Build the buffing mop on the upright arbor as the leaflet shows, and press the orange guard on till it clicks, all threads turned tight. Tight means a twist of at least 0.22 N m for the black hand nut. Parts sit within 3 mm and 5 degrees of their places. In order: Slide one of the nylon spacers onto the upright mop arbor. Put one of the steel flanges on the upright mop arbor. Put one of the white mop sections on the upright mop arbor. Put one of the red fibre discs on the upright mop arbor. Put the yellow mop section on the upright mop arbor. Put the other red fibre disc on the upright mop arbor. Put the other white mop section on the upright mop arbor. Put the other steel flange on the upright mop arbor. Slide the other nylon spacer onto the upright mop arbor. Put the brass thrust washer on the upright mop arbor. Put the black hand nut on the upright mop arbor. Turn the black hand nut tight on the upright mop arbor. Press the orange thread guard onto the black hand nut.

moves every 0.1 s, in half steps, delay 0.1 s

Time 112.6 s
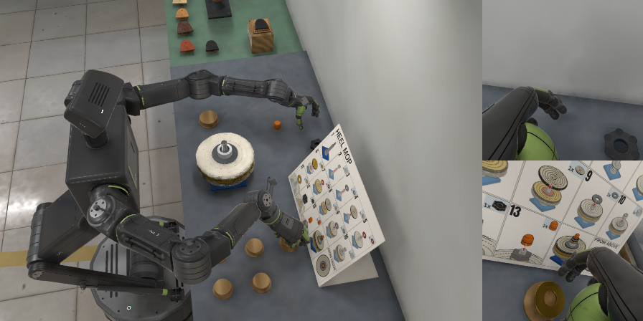C553 R533834421500600500596500471062t515508625i524585625m506585625r490540566l479539559e464760369 L558823537523595479432500427070t515496624i524411625m506411625r490460566l479461560e457791554

R497514501
R498504499
hold
Rt500505500i500494500m500494500
R497496501t500501500i500499500m500499500
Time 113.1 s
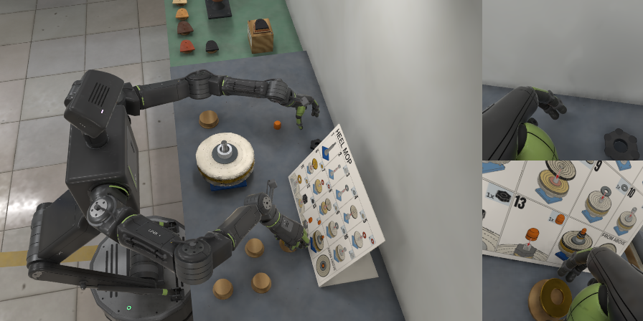C553 R533837421500600500596500471062t515508625i524585625m506585625r490540566l479539559e465762369 L557823537523595479432500427070t515496624i524411625m506411625r490460566l479461560e457791554

Rt500506500i500497500m500497500r500500499
Rt500503500i500495500m500495500
Ri500495500m500495500
Rt500503500i500495500m500495500
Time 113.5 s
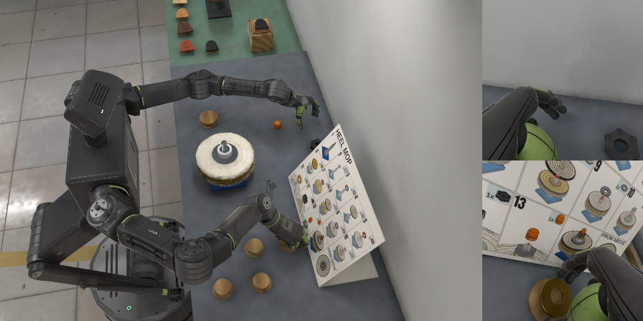C553 R533837421500600500596500471053t515513625i524581625m506581625r490540566l479539559e465762369 L558823537523595479432500427070t515496624i524411625m506411625r490460566l479461560e457791554

Rt500504500i500496500m500497500
hold
Rt500502500i500499500
Rt500508499i500496499m500497499r500500498l500500499
Rt501513498i499494499m500495499r500500497l500500497
Rt501514498i499493499m500494499
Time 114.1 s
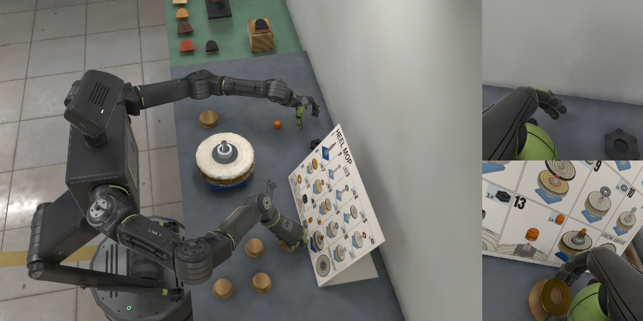C553 R533837421500600500596500471046t515515625i524576625m506575625r490540565l479539559e465762369 L558823537523595479432500427070t515496624i524411625m506411625r490460566l479461560e457791554

Rt501515498i499491499m500492499r500500497
Ri499490499r500500497l501501498
Rl501501498
Rt501514498i499491499m500494498r500500497l501501498
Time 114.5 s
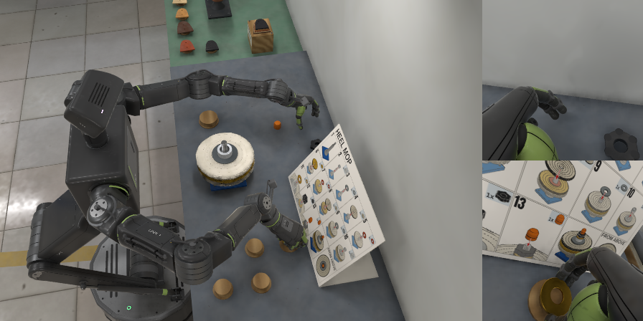C553 R533837421500600500596500471044t515516625i524576625m506574625r490540561l479540555e465762369 L558823537523595479432500427070t515496624i524411625m506411625r490460566l479461560e457791554

Rt501512498i499493499m500495498l500500498
R497494501t501508499i499495499m500497499r500501497l500500498
R497478501t501507499
R495458506t501508499l500501499
R479442523t500512498i500493499m500496499r499501499l500501499
